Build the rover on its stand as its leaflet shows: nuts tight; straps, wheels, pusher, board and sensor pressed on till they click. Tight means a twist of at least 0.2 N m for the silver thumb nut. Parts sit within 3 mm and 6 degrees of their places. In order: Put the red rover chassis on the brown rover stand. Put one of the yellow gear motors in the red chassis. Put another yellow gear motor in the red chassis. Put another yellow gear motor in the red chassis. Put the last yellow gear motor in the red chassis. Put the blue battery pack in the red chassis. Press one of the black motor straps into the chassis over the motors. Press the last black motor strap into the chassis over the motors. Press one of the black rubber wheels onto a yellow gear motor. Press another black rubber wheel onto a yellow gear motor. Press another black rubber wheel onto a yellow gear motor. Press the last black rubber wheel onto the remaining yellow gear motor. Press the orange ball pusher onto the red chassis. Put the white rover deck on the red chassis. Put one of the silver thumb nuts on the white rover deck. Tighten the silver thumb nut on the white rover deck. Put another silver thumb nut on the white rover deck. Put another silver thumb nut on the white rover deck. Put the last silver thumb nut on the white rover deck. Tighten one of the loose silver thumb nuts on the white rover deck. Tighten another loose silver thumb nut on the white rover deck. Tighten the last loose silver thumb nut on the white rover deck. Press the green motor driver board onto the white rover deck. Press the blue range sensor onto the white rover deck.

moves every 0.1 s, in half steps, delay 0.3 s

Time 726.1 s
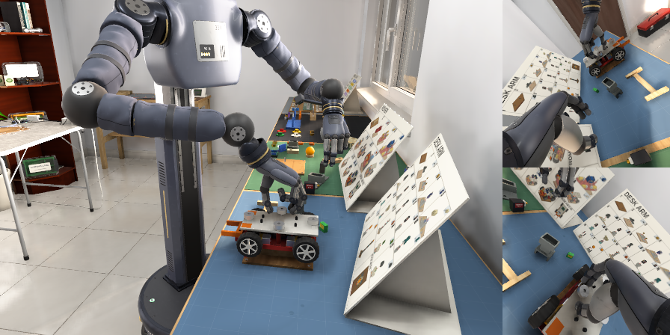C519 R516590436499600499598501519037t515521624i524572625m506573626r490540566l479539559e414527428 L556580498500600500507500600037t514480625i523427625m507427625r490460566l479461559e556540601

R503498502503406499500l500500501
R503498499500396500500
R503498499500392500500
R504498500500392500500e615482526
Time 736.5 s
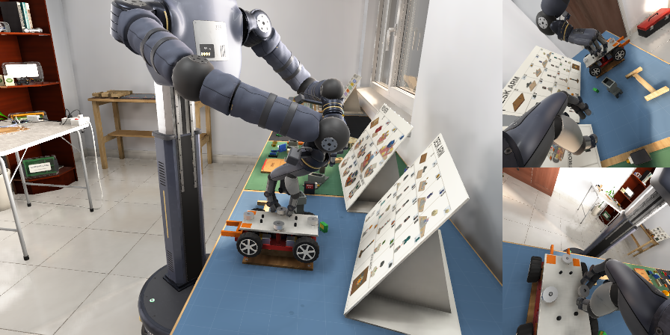C519 R517590436500600500429500571023t515529625i523569626m506567626r490540566l479540560e468515439 L556580498500600500507500600037t514480625i523427625m507427625r490460566l479461559e556539601

R497500498500604500500t504529488r500500497e405512456
R496500500500606500500t505528488r500500497l501501498
R497500501501606498500t505525489i498486496m500487495l500500498
R497500501501604498500t505523490i498487496m500489495r500500497l500500498e390504473
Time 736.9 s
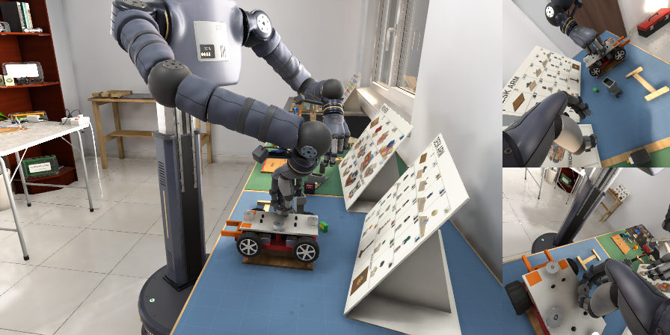C519 R517590435500600499481501598016t514534623i524565625m506563625r490540564l479540557e457517432 L556580498500600500507500600037t514480625i523427625m507427625r490460566l479461559e556540601

R496500502501598498500t504521492i498488497m500490496l500500498
R496500502499592497500t503518493i498489497m500491497r500501497l500501498
R498500503498586499500t503517494i498490497m501492497r500501497l500501498
R500500504500576500500t503516494m501493497l500501498
